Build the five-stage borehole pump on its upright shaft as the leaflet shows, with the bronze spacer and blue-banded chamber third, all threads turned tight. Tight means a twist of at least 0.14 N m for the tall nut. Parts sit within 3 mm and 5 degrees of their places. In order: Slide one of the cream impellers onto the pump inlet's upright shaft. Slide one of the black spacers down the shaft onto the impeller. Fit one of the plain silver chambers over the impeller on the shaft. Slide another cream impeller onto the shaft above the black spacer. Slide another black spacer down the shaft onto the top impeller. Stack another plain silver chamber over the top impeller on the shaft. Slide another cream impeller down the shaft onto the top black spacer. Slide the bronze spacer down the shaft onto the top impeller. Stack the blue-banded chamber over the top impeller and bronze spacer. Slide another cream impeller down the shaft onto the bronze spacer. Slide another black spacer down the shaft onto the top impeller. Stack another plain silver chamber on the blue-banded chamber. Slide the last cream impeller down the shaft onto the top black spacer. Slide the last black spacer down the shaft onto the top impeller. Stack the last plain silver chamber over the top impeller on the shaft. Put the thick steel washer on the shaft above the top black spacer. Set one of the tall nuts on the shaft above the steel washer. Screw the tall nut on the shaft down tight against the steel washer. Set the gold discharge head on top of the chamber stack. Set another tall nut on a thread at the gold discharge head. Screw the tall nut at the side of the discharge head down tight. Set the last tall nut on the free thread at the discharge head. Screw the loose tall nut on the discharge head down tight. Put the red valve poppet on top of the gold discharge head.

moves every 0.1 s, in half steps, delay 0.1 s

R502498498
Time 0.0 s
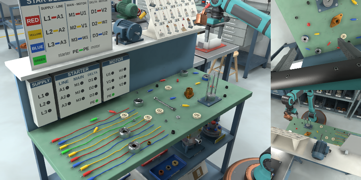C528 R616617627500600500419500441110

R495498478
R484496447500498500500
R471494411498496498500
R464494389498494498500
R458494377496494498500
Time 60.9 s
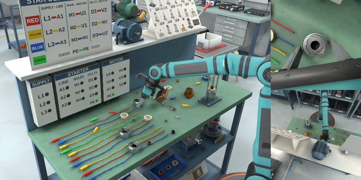C528 R507696574458590508518499598074

hold
hold
hold
R502498500500500502493
R502498500500500502504
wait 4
R524470499
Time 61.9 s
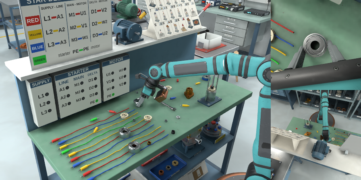C528 R507696574459591508518500598057

R550444498500504500500
R582420501500510500500
R602420505500516500500
R612424512500520500500
R618428516500524500500
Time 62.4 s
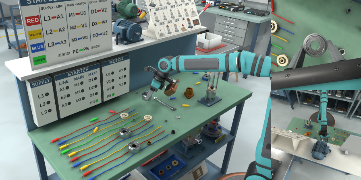C528 R522683574459591511525500597057

R620430516500526500500
R619432518500526500500
R619432518500526500500
R619432518500524498500
R620430516500524498500
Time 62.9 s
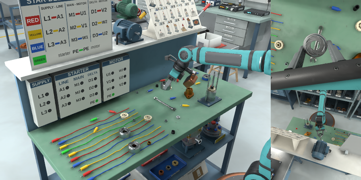C528 R548668578461590518543500590057

R620430516500526500500
R620432516500526500500
R619432518500526500500
R619432518500526498500
R619432518502526498500
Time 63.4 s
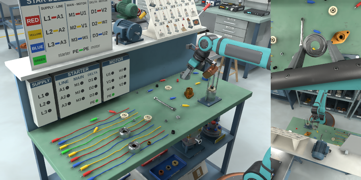C528 R575653582465590525560501580057

R620432516502526498500
R622432516502524500500
R622436516500524500500
R620448516500522500500
R600478513500516498500
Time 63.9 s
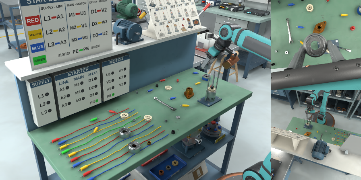C528 R602639585471590531574501568057

R574508508
R544534505
R522540503
R510530500
hold
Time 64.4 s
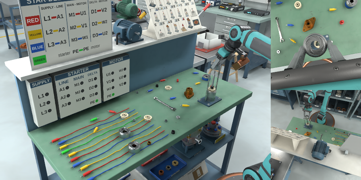C528 R615643587473591532577500564057

hold
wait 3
R500498496
hold
hold
hold
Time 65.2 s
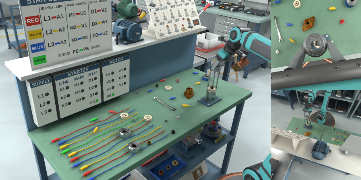C528 R615644587473591532577500564057

R502498498
R502502498
R500518498
R500532498
R500542498
R502546498
R502554498
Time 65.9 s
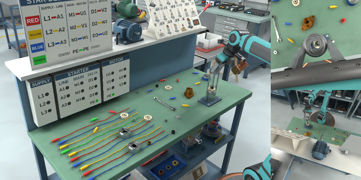C528 R614649587473591532577500564057

R502566498
R502574498
R502578498
R502574496
R502566496
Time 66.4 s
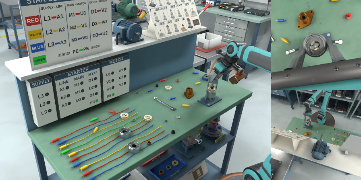C528 R615667587473591532577500564057

R502550498
R502534498
R502524498
R500520498
R500512498
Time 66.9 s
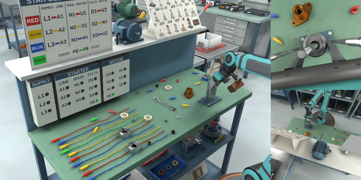C528 R615677587473591532577500564057

hold
R502498498
hold
hold
R502500498500500500510
R500500498500500500505
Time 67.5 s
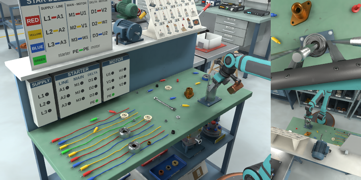C528 R615678587473591533577500564057

hold
hold
R512490488
R529476467
R542454451
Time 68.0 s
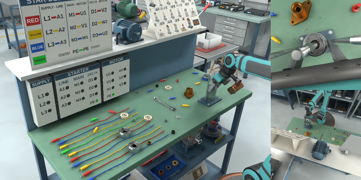C528 R616678586473591532577500564062

R544432445
R533412459
R519390477
R504378494
R494372504500496500500
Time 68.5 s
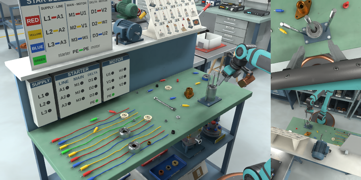C528 R623660577473591533577500564062

R471388519500488500500
R443416540500474500500
R414452561500462500500
R400480573500454500500
R391498574500452502500
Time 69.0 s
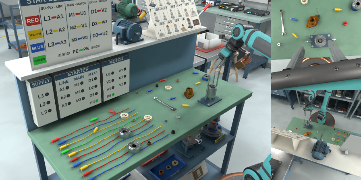C528 R612640585469591528565499576062

R393510575500450502500
R395522575500450502500
R400534573500452502500
R406548571500454502500
R412560567500456502500
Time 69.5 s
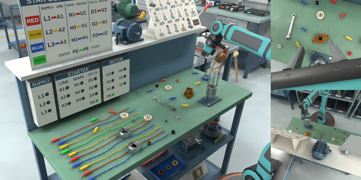C528 R589644602460591513532500595062

R418570565500458502500
R424578564500460502500
R426582562502460500500
R428584560502460500500
R432582552500464500500
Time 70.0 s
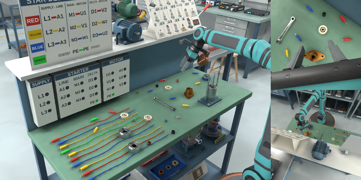C528 R570661617458591500499500600062

R443580542500472502500
R453576526500480502500
R464574513
R472568503
R476564497
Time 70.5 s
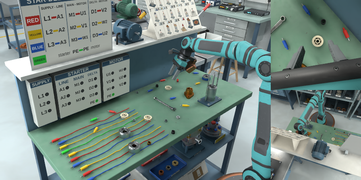C528 R559680625459591492481500598062

R484548495
R492528496
hold
hold
R500498498500498500500
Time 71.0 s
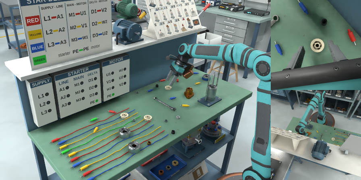C528 R556688625458591492482500598062

hold
hold
hold
R500514500
R498532500
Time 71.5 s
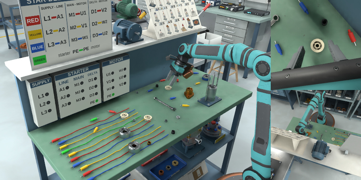C528 R556688625458591492481500598062

R498540500
R498532498502498500500
R500524498
R500520498
hold
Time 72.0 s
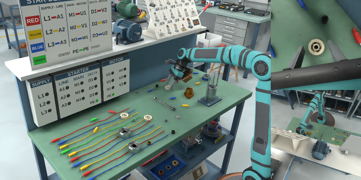C528 R555696625458591492480499598062

hold
R502498498
R502498498500500500475
hold
hold
hold
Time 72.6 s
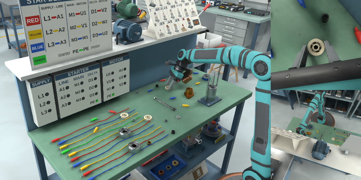C528 R556697625458591492480500598043

hold
R500498498500500500493
R500498498500500500504
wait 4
R520468503
R540436505500502500500
R560404502500510500500
R568394492500520500500
R567392474500536500500
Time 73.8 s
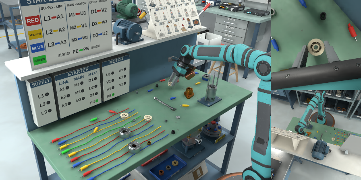C528 R563686625458591493484500599043

R565392460500552500500
R564394448500562500500
R564396444500566500500
R566398442500566500500
R566398442500566500500
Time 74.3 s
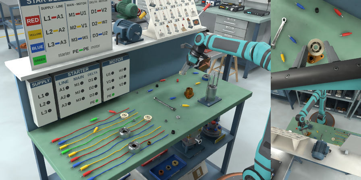C528 R576664617458590509521500598043

R568398442500566500500
R572404440500564500500
R584426433500554500500
R596452427500540498500
R605484425500524498500
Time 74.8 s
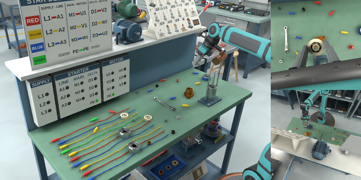C528 R592643603467590528566500575043

R600508429
R584524441
R561528456
R533520477
R514508490
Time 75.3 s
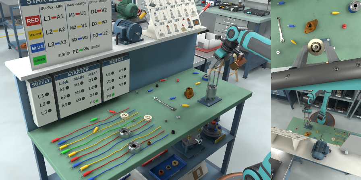C528 R613645588471590531573500568043

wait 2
R500498498
hold
R502500498
R502504498
R502518498
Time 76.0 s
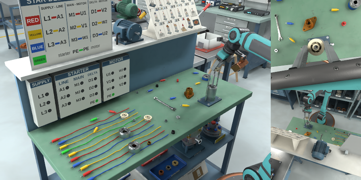C528 R614646588471591531573500568043

R500532498
R500542498
R502546498
R502554498
R502564498
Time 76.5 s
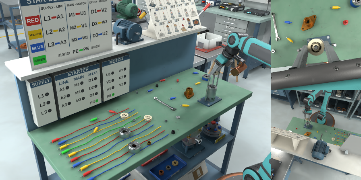C528 R614654588471591531573500568043

R500570498
R500568498
R500554498
R500538498
R500526498
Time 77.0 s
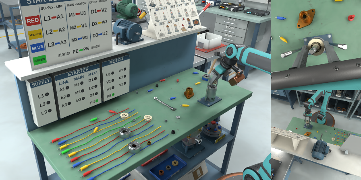C528 R614668588471591531573500568043

R500522498
R500514498
hold
hold
R500500498500500500510
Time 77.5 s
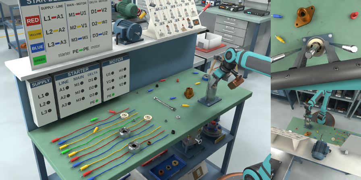C528 R614672588471591531573499568043

R500500498500500500505
hold
hold
R506496496
R523488477
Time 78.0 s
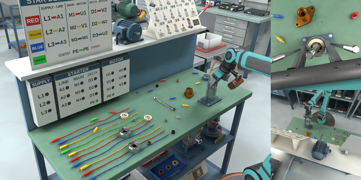C528 R614672588471591531573499568048

R542480453
R550474428500496500500
R539476413500492500497
R493488406500486500500
R445502404498478500500
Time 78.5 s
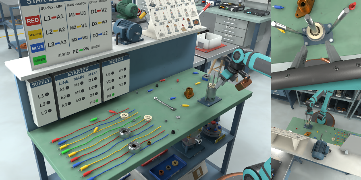C528 R621669577471590531572500570045

R415512407498472500500
R403514411498470500500
R401514413500470500500
R401514413498470502497
R401514413498470502500
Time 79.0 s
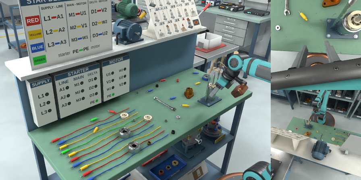C528 R604671556466591525557499582045

R401514413498470502500
R399514411498470502500
R397514409498470502500
R395516408498470502500
R395516406498470502496
